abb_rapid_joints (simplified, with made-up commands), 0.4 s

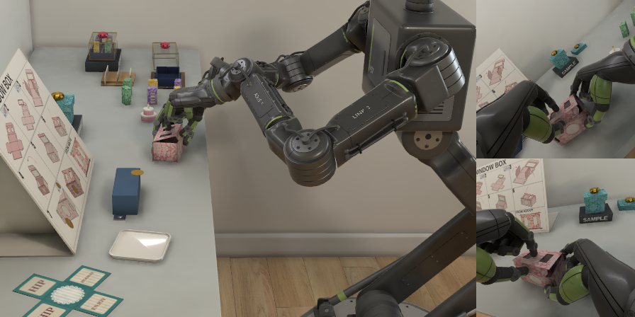R joints 41 33 -49 100 41 -43 72, 562 -30 847, 10 76 -64, 100 -9 4, 31, tips 15 21 124, 14 90 125, 6 45 63, -10 43 56, -22 42 51. L joints 61 25 -66 106 21 -73 57, 559 10 889, 31 -10 -94, -91 25 -33, 9, tips 15 -31 124, 15 -65 125, 6 -44 74, -10 -40 66, -21 -39 60. Torso joints 341. Base. Camera 570 1713 1576, -8 -91 -41, -100 8 4
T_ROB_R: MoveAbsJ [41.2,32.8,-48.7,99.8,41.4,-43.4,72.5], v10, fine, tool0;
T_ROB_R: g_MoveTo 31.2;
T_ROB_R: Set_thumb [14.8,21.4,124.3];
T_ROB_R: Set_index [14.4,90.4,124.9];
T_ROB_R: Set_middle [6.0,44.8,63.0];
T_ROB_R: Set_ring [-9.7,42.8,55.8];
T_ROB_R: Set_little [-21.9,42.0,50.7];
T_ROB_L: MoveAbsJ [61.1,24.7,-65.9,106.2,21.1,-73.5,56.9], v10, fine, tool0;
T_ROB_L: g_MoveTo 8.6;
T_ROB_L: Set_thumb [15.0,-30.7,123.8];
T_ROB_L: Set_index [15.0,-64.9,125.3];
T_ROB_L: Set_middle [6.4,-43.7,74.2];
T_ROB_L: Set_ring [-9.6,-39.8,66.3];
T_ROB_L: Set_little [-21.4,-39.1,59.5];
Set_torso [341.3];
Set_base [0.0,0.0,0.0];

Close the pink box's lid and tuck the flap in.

T_ROB_R: MoveAbsJ [41.1,32.8,-48.8,99.8,41.7,-43.3,72.2], v10, fine, tool0;
T_ROB_R: g_MoveTo 16.3;
T_ROB_R: Set_thumb [12.7,29.4,122.3];
T_ROB_R: Set_index [16.5,77.4,125.9];
T_ROB_R: Set_middle [6.0,44.3,63.3];
T_ROB_R: Set_ring [-9.8,43.0,55.7];
T_ROB_R: Set_little [-21.4,41.6,51.2];
T_ROB_L: MoveAbsJ [63.3,23.3,-64.4,102.3,28.2,-74.8,54.0], v40, fine, tool0;
T_ROB_L: g_MoveTo 6.7;
T_ROB_L: Set_thumb [14.4,-33.3,123.9];
T_ROB_L: Set_index [15.4,-64.6,125.3];
T_ROB_L: Set_middle [6.3,-43.6,74.2];
T_ROB_L: Set_ring [-9.6,-39.9,66.4];
T_ROB_L: Set_little [-21.2,-39.1,58.8];
Set_base [0.1,0.0,0.0];
